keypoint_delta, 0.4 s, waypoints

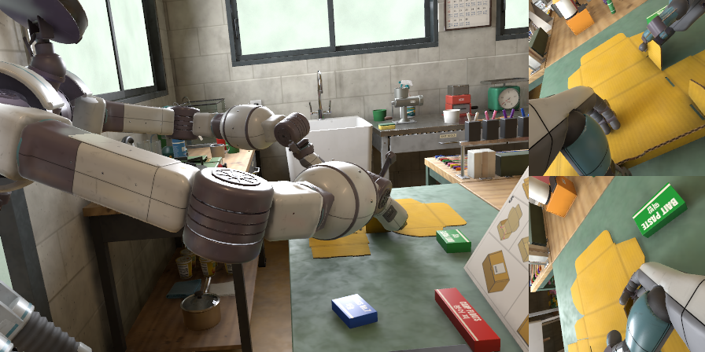R 263 392 1198, -12 17 98, 67 74 -4, 31, tips 24 23 134, 24 93 136, 8 55 93. L 127 429 1343, -23 97 -2, -97 -23 -2, 67, tips 19 -11 153, 30 -97 153, 6 -99 153. Base. Camera 1280, -2 23 97, 100 9 0

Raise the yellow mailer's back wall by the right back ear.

R454482504507521500514499499t500501499i500500500m500500500 L504521498492493504481501505t503494500i500494501m500498501 B500500500
